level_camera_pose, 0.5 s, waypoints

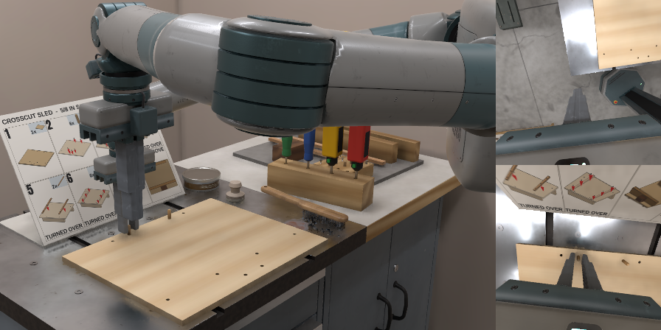R -258 589 1308, 0 100 0, 70 0 72, 18. L -164 366 866, 0 100 0, 66 0 75, 0. Base. Camera 624, 0 32 95, 100 -1 0
R435647577500600500570500572018 L459592466500600500566500575000 B500500500

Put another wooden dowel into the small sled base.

R453617591500600500586500552018 L459592467500600500566500575000
